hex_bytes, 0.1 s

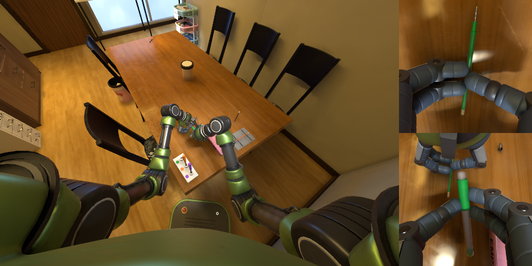R -21 641 427, -24 77 60, 78 -21 59, 5, tips 0 -12 145, 12 10 147, -12 10 146. L -87 738 497, 0 100 0, 88 0 48, 0, tips 0 8 129, 12 -6 130, -12 -6 130. Base. Camera 741, 0 84 54, 100 0 0

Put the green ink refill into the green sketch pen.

800800800800800800FFF8008008008008008008008008008007FF7D2800800800FFF800800800800800800800800800800800800
